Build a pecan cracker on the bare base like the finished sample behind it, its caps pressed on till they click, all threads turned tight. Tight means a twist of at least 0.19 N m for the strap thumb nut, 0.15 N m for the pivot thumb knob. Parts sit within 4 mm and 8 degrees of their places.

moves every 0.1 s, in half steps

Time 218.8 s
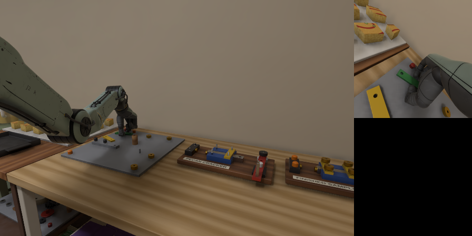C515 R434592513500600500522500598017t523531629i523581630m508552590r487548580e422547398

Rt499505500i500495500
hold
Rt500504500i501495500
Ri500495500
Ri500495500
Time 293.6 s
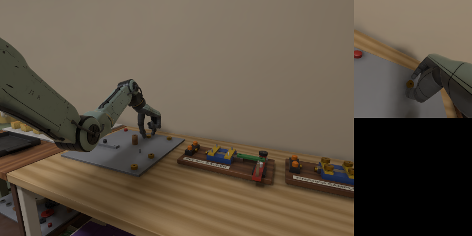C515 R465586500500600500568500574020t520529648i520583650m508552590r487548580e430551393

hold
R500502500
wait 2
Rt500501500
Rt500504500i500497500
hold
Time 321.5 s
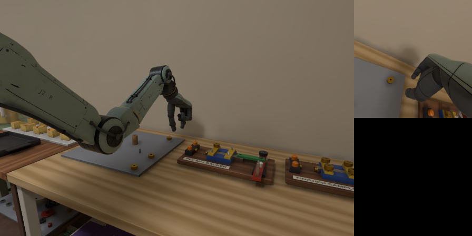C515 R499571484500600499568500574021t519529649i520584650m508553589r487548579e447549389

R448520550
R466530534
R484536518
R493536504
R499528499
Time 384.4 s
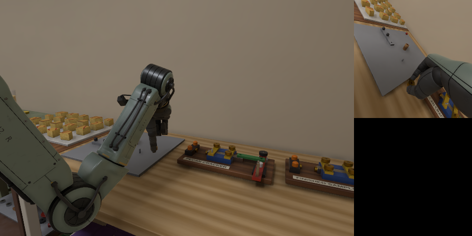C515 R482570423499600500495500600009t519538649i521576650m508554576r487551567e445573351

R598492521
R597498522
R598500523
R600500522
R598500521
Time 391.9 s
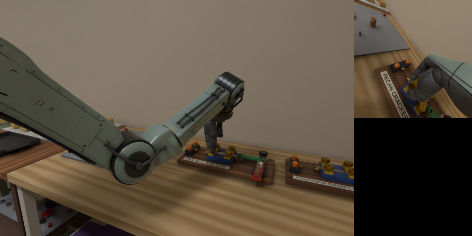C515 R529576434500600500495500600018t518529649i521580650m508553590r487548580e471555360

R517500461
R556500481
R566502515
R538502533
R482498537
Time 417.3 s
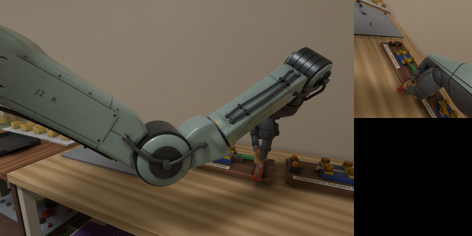C515 R559563393500600500496500600009t519537649i521576650m508554576r486552568e491543342

R500522500
R500532500
R500534500
R500534500
R499530499
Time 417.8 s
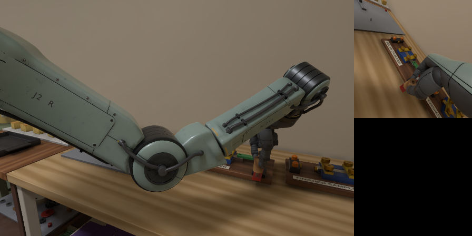C515 R560571393500600500496500600009t519537649i521576650m508554576r486552568e489545342

R500522500
R500514500
hold
hold
hold
Rt502509498i501491498
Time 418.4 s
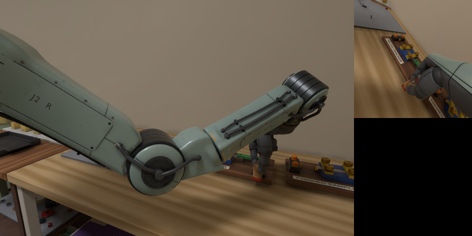C515 R560575393500600500496500600009t519537649i521576650m508554576r486552568e488547341

Rt501503499i501497499
Rt500499500i500501500
hold
Rt500499500i500501500
Ri500501500
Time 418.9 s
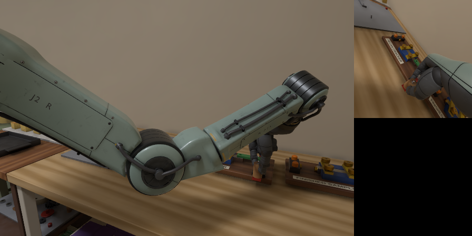C515 R560575393500600500496500600012t519535649i521578650m508554576r486552568e488547341

Rt500497500i499503500
Rt500494500i499505500m500499504r500498503
Rm500498508r501497507
Rm500498509r501497508
Rm500500505r500499507
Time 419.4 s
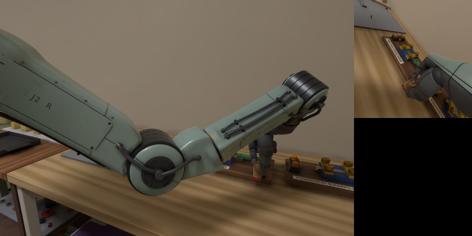C515 R560575393500600500496500600019t519530649i520583650m508552584r487549575e488547341

Rm500501504r500499505
Rm500500503r500500503
Rm500500503
Rm499500503r500500501
hold
hold
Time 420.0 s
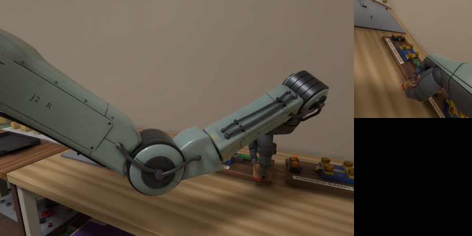C515 R560575393500600500496500600019t519529649i520583650m508552589r487548580e488547341

R500490500
R500478500
R500472500
R500472500
R500476500
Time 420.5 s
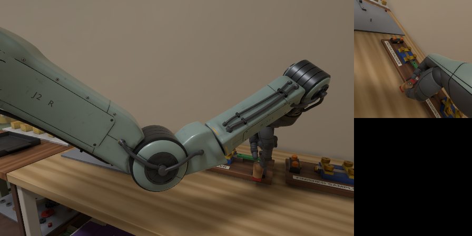C515 R560569393500600500496500600020t519529649i520583650m508552589r487548580e490545342

R499482501
hold
R500498500
hold
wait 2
Rt500496501i499506501
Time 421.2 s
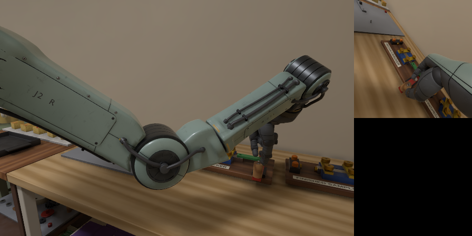C515 R560567393500600500496500600020t519529649i520584650m508552589r487548580e490544342

Rt500483502i499519502
Rt500470501i499528500
Rt501468499i500533497
Rt501476497
Rt501487497
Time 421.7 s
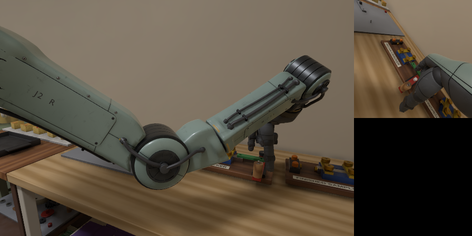C515 R560567393500600500496500600078t520491649i519623649m507552589r487548580e490544342

Rt500494498
hold
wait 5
R500498500
Re504504501
Re506512503
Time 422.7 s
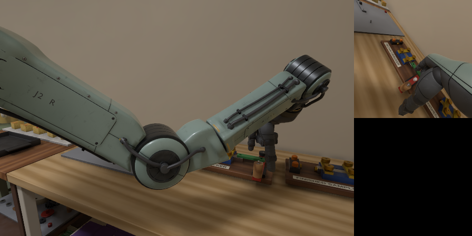C515 R560567393500600500496500600081t520487647i519623649m507552589r487548580e490544342

Re509518503
Re509518503
Re509518503
Re509514503
R500502500e506512503
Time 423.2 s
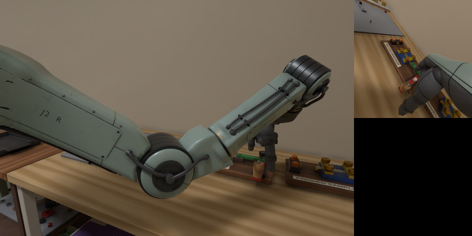C515 R560567393500600500496500600081t520487647i519623649m507552589r487548580e493549342

hold
R500500500
hold
hold
hold
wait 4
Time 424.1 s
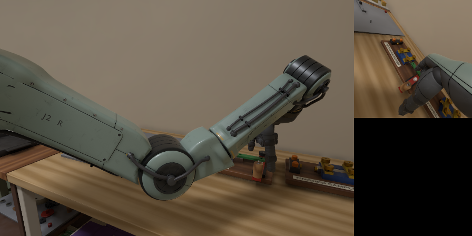C515 R560567393500600500496500600081t520487647i519623649m507552589r487548580e493550343

R496496507t500508502i500496501
R491492519t500512502i500493501
R480490542t500514501i500491500
R468492566t500511500i500494499
R459496585t500509499i500496498
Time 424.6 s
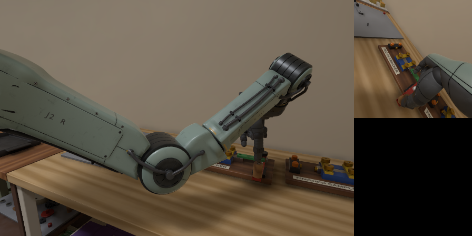C515 R556565402500600500496500600060t520502649i519610651m507552589r487548580e491550347

R454498594t500508499i500495499
R450500595t500509495i500493500
R447500595t501510488i500491495
R444500593t501511483i500490489
R444500593t501506488i501491485
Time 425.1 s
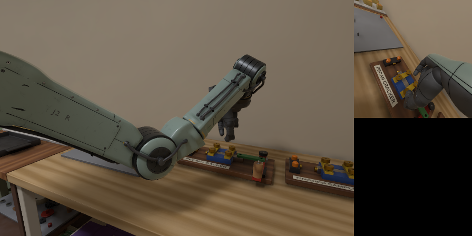C515 R542565428500600500496500600036t521519637i520597644m507552589r487548580e484551361

R442500591t501505492i502491486
R441498590t501507497i502491492
R438500587t501507498i502491497
R437500586i500499499
R435500584t500500499i500500499m500500499r500500499
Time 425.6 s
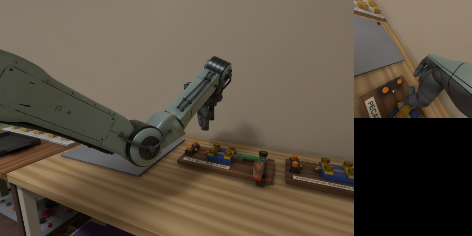C515 R524565456500600500496500600021t522529629i522585630m507552589r487548580e476550375

R432498582t499494500i500498500m501500500r500500501
R431500580t500498500i501495500r500500501
R429500579t500503500m500500501
R429498576i500498500
R428498575t501505500r500500499
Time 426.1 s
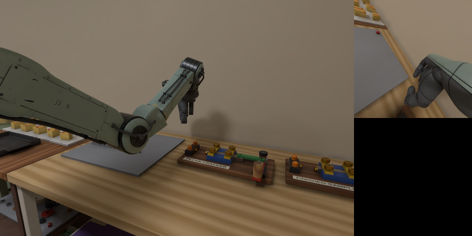C515 R504565478500600500496500600018t522529629i523581630m508552590r487548580e466548387

R425500572t501500500i500499500
R425500569t501502499i501496499m500500498r500500498
R422500566t500501500i500501500m500501500r500500501
R420500565t500502500i500499500m500501500r500500501
R419500564t499501500i499502500m500500501
